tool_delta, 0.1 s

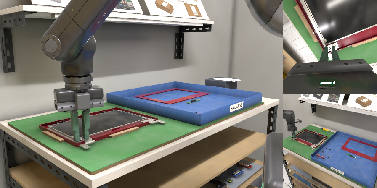R -152 234 647, 0 100 0, 89 0 46, 13. Base. Camera 1064, 0 20 98, 100 0 0

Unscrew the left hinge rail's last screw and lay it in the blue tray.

R500500500500500500487 B500500500
